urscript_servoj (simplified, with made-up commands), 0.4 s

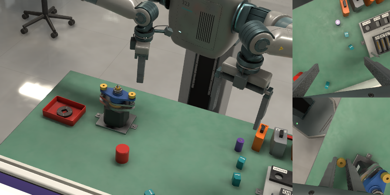R joints 107 24 -95 123 -76 83 -22, 449 -43 136, 0 0 -100, 87 49 0, 24. L joints 119 54 -98 96 108 -103 42, 582 372 265, 0 0 -100, 0 100 0, 128. Torso joints 613. Camera 1545 633 1051, -68 -40 -62, -56 83 8
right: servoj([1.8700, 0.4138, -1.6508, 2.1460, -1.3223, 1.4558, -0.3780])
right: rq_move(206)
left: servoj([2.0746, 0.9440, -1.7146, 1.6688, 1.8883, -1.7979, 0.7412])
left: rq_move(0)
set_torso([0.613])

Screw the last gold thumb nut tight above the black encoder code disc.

right: servoj([1.8706, 0.4075, -1.4570, 1.9352, -1.2277, 1.6832, -1.3852])
right: rq_move(222)
left: servoj([2.0737, 0.9442, -1.7148, 1.6690, 1.8877, -1.7971, 0.7409])
